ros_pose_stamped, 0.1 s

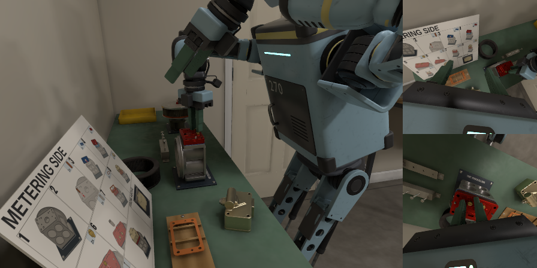R 402 2 1010, 0 0 -100, -56 83 0, 20. L 471 274 1217, 55 -35 -76, -54 -84 0, 75. Base. Camera 535 779 1276, -18 -92 -35, -98 20 -3
right_pose: {position: {x: 0.4017, y: 0.0025, z: 1.0104}, orientation: {x: 0.292, y: -0.957, z: -0.001, w: 0.002}}
right_gripper: {position: 0.0196}
left_pose: {position: {x: 0.4713, y: 0.2745, z: 1.2174}, orientation: {x: 0.900, y: -0.266, z: 0.332, w: 0.097}}
left_gripper: {position: 0.0746}
base: {forward: 0.0000, left: 0.0000, turn_left: 0.000}

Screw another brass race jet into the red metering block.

right_pose: {position: {x: 0.4018, y: 0.0024, z: 1.0105}, orientation: {x: 0.382, y: -0.924, z: -0.001, w: 0.002}}
right_gripper: {position: 0.0000}
left_pose: {position: {x: 0.4713, y: 0.2746, z: 1.2172}, orientation: {x: 0.900, y: -0.266, z: 0.332, w: 0.097}}
base: {forward: 0.0001, left: -0.0001, turn_left: 0.000}
